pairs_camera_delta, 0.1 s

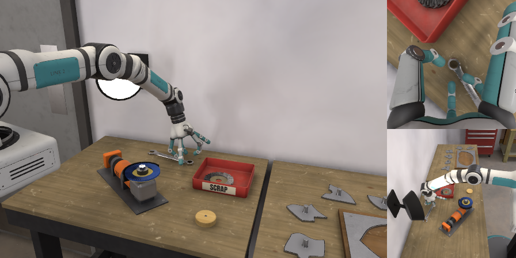R -18 110 1303, 27 94 20, -82 12 56, 49, tips 0 -33 134, 113 -37 129, 19 26 133, -19 26 133, -113 -37 129. Base. Camera 1480, 0 -93 -37

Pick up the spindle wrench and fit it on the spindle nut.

position x=-3 y=+16 z=+3 rotation rx=-0.1 ry=+1.2 rz=+0.5 grip=-1 thumb thumb_x=+0 thumb_y=+0 thumb_z=+0 index index_x=-1 index_y=+0 index_z=+0 middle middle_x=+0 middle_y=+0 middle_z=+0 ring ring_x=+0 ring_y=+0 ring_z=+0 little little_x=+1 little_y=+0 little_z=+1
